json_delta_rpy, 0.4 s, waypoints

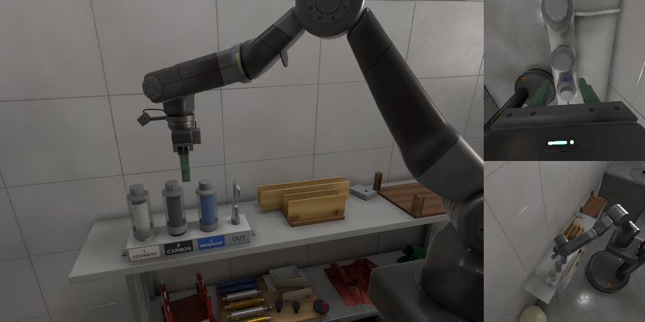R 435 501 220, 0 0 -100, 100 0 0, 57. Base. Camera -279 491 500, 92 -18 -34, -20 -98 -3

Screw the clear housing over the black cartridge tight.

{"arm": {"position": {"x": -1.3, "y": 39.0, "z": -12.4}, "rotation": {"roll": -0.3, "pitch": 0.1, "yaw": 9.3}}, "base": {"forward": 0.0, "left": 0.1, "turn_left": 0.0}}
